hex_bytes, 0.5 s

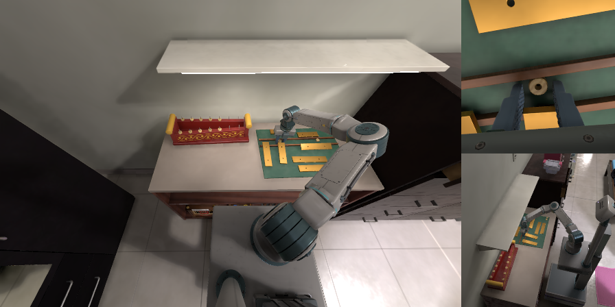R 310 753 610, 0 100 1, 100 0 -4, 32. Base. Camera 774, 0 82 57, 100 0 0

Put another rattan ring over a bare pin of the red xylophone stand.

8027FD76C800800800DB0800800800
